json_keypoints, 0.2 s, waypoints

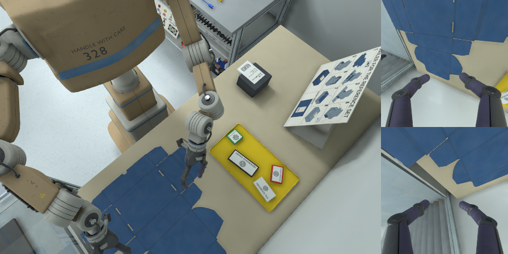R 633 -391 970, 58 -19 -79, 48 86 14, 60, tips 0 -39 146, 0 38 147. L 577 -34 983, 43 -42 -80, -8 86 -50, 60, tips 0 39 146, 0 -38 147. Base. Camera 691 -118 1860, -30 21 -93, 60 80 -1
{"right": {"points": [563.5, -368.2, 1064.7, 613.8, -425.6, 963.9, 652.3, -356.5, 975.4], "thumb": [0.0, -38.7, 145.8], "index": [0.0, 37.9, 146.8]}, "left": {"points": [525.8, 16.8, 1079.1, 573.8, 0.5, 963.2, 580.3, -68.4, 1003.2], "thumb": [0.0, 38.7, 146.2], "index": [0.0, -37.8, 146.7]}, "base": [0.0, 0.0, 0.000]}

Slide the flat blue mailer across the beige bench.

{"right": {"points": [563.4, -368.1, 1046.6, 613.8, -425.9, 945.8, 652.6, -356.2, 957.5], "thumb": [0.0, -39.2, 146.3], "index": [0.0, 38.2, 146.8]}, "left": {"points": [525.1, 17.1, 1061.2, 573.2, 0.7, 945.4, 579.8, -68.1, 985.5], "thumb": [0.0, 38.1, 146.5], "index": [0.0, -38.2, 146.9]}, "base": [0.1, 0.0, 0.000]}
